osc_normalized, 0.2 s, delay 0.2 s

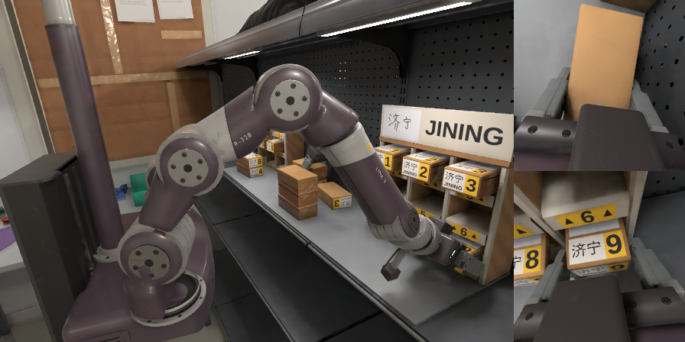R 623 -244 49, 80 14 -58, 16 -99 -1, 82. L 580 324 70, -12 55 -83, 98 21 0, 73. Base. Camera 126 -643 423, 23 92 -31, 96 -26 -6

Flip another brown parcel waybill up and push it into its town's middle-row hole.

[-0.228, 0.045, 0.064, 0.143, -0.020, -0.015, -0.75, -0.225, 0.053, 0.156, 0.098, 0.094, 0.035, -0.49, 0.000, 0.000, 0.000]
